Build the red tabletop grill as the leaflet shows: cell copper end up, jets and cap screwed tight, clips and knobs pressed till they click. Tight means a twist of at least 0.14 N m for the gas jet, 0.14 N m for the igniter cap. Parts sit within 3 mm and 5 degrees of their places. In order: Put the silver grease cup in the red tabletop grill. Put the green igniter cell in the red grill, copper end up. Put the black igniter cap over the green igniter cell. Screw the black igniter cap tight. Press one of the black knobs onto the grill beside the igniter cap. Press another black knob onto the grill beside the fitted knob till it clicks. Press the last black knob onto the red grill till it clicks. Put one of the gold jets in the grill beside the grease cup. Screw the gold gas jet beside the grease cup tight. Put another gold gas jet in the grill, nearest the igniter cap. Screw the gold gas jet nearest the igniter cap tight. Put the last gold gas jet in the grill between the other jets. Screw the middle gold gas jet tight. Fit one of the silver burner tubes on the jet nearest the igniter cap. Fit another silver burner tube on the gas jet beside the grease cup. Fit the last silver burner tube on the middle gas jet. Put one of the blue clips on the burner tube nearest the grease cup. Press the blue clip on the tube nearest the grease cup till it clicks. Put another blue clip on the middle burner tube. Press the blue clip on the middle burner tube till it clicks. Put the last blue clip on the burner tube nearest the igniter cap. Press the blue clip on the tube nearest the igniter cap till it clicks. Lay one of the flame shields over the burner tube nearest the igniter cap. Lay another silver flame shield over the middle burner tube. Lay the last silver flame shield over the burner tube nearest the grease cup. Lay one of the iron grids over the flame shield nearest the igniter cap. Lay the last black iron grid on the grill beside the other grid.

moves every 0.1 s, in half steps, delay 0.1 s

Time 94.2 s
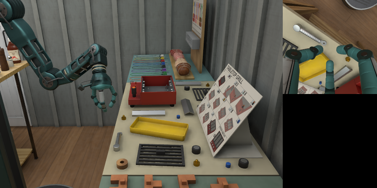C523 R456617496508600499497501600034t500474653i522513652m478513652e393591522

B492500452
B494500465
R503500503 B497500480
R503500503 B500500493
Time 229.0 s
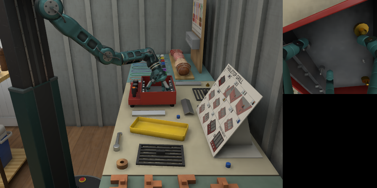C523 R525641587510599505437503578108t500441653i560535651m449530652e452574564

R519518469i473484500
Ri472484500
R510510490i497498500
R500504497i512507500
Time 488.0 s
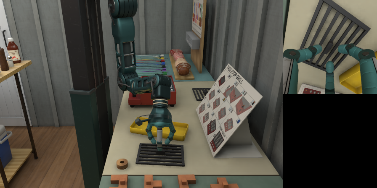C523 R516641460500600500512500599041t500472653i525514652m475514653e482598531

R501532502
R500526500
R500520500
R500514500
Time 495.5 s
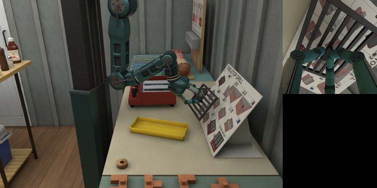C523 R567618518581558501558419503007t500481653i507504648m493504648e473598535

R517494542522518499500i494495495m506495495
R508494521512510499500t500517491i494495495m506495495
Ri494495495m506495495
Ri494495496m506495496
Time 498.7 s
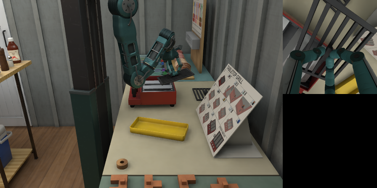C523 R542609581524597503513499401007t500481653i507504648m493504648e489598537

R429518507502512530500
R443516503501512526500
R455514503500510524500
R471512501501508522500
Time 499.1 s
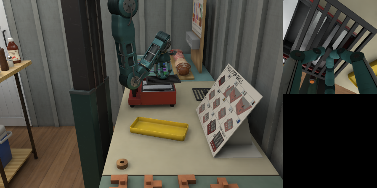C523 R527613583502600502504502400007t500481653i507504648m493504648e484598535

R483512500500508517500
R492518499
R497522500
R499514498
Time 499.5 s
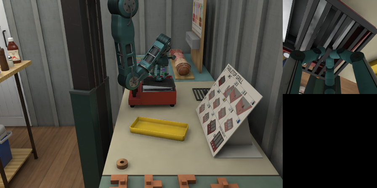C523 R522617583491600502498502400007t500481653i507504648m493504648e483598534

hold
hold
hold
R497500500503502500500
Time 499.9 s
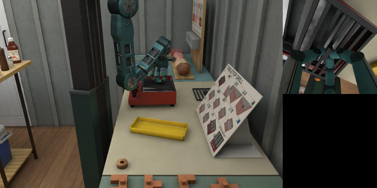C523 R522619583491600502498502400007t500481653i507504648m493504648e481598533

R494504499504502499500
R494508499
R497510500
R500512500
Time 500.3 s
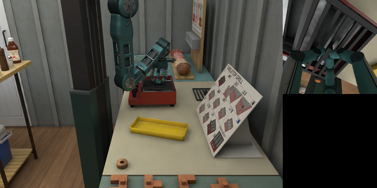C523 R521621583491600504497504400007t500481653i507504648m493504648e479598531

R502510499
R505504494
R509500491
R507498493502500499500
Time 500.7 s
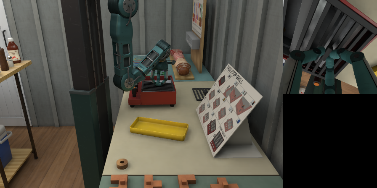C523 R522624583491599504497504400007t500481653i507504648m493504648e478598531

R502500496500500497500
R502504496500500493500
R500506497500500490500
R498506497500502490500
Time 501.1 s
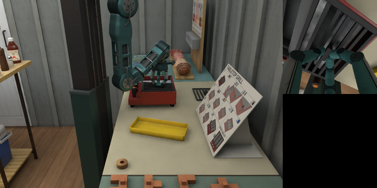C523 R522625583494600505498504400007t500480653i506504648m493504648e477598530

R498506497500502490500
hold
hold
R500498497
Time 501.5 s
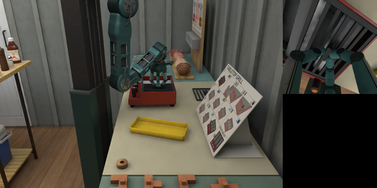C523 R522626583499600505497505400007t500480653i507504648m493504647e473598527

hold
R500500497499500498500t500513494i494497496m506497496
Rt500504498i498499499m502499499
Rt500499500i501500500m499500500
Rt500499500i501501500m499501500
Rt500499500i502501500m498501500
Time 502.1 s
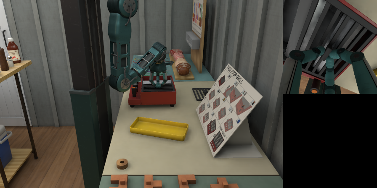C523 R522626582500600504497504400009t500479653i507504648m493504648e473598527

Rt500499499i502501500m498501500
Rt500496499i507504501m494503501
Ri509505503m491505503
Rt500498500i509505504m491505504
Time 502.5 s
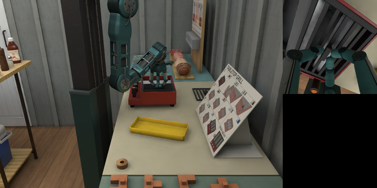C523 R522626582500600504497504400021t500474652i513508649m487507649e473598527

Rt500501500i507504503m493504503
R500496500m495503502
R500478500i503502501
R501458502500498500500
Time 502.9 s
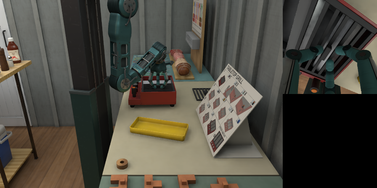C523 R522625582500600504497504400030t500475652i519511652m480511652e473598527

R511450509498486494500
R523454515494470485500
R542466524491458474500
R556480531490450465500
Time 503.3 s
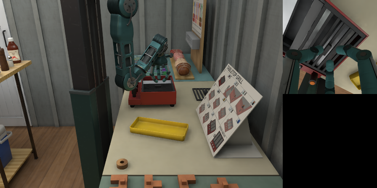C523 R527615585510599502516500401032t500475652i521512652m479512652e483598534

R566490534492448461500
R572494535493448459500
R575496533493448459500
R575500530493448459500
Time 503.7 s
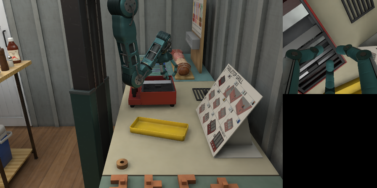C523 R540614591534594504546487412032t500475652i521512652m479512652e488598539

R575504530491448460500
R574506528488446462500
R572508525486444463500
R571512523484444464500
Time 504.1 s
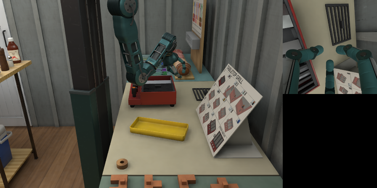C523 R556614598555582515569465437032t500475652i521512652m479512652e493597543

R564514521484444467500
R560514519482444468500
R553516516479444471500
R546518514479444473500
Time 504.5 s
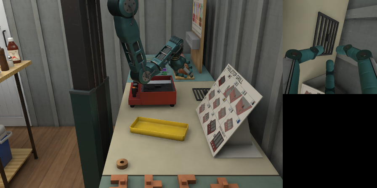C523 R570617602564571530577442473032t500475652i521512652m479512652e498595545

R541520513477442475500
R537520511477442475500
R534518510478442476500
R531516510477442477500
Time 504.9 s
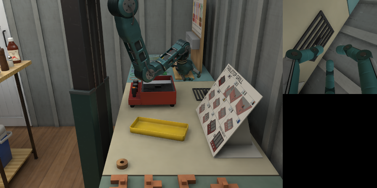C523 R579621605561565545567427514032t500475652i521512652m479512652e503594547

R530516508475440479500
R527516507474440481500
R525514507474442481500
R522514504474442481500
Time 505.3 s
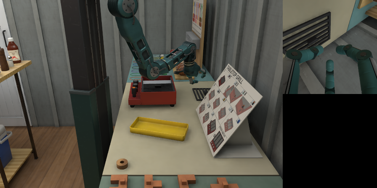C523 R585625608546567558538426555032t500475652i521512652m479512652e511591551

R520514503474442481500
R518514504473442483500
R515514504473442483500
R515512504473440483500
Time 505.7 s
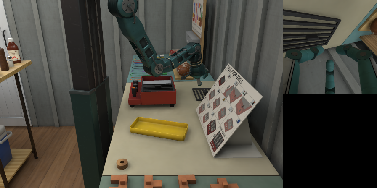C523 R588628608532572561505434575032t500475652i521512652m479512652e515588553

R515510504474442484500
R513508505472442485500
R512508504470442485500
R512506504470442485500
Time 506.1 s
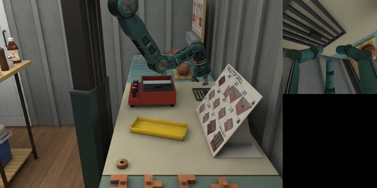C523 R591630609514582556465451580032t500475652i521512652m479512652e520585556

R511504502471442486500
R511504505471442486500
R511504505471442486500
R511504505469442488500
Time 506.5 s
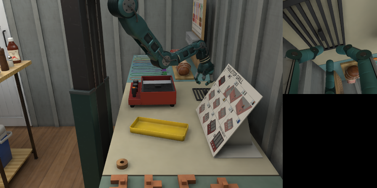C523 R593632609501592538425475562032t500475652i521512652m479512652e525580562

R510502503469442488500
R508504504469444488500
R508506504470446489500
R508506504473450490500
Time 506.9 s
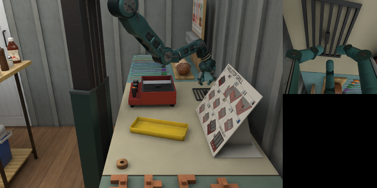C523 R595633609497598519407491534032t500475652i521512652m479512652e526577565

R504508502477456492500
R501510502480464492500
R501516502487478495500
R500522500495490496500
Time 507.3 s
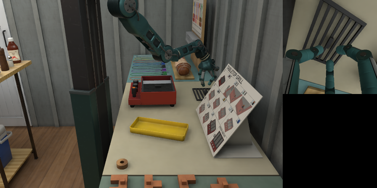C523 R596635610500600501400500505032t500475652i521512652m479512652e527575569

R499518498499496498500
hold
hold
R500500500
R500504500t500497500i503502500m497502500
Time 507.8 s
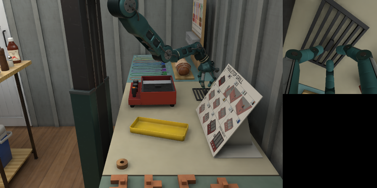C523 R596638609501600500400501503032t500475652i521512652m479512652e526575569

R499522498501502502500t500496500i504502500m496502500
R496540498501504502500
R495544496
R499536498
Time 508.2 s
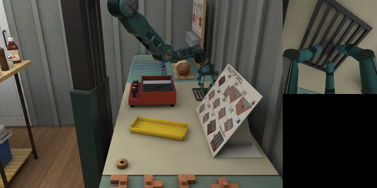C523 R595643609500600500400500505040t500471652i524514652m476514652e527575569

R500524500
R500516500
R500508500
hold
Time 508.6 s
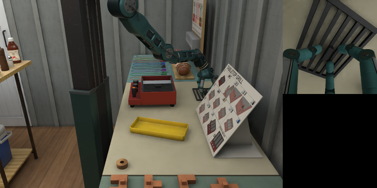C523 R595648609500600500400500505040t500471652i525514652m476514652e528574570

hold
Rt500503500i498499500m502499500
Rt500508500i493496500m507496500
Rt500512500i490494500m510494500
Rt500512500i490494500m510494500
Rt500504498i496497498m504498498
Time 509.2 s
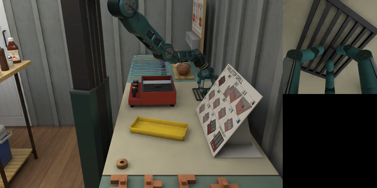C523 R595648609500600501400500505028t500479653i519511653m481511652e528574570

Rt500508495i490494494m510494494
Rt500513492i485491490m515491490
Rt500514493
Rt500515493i489494494m511494494
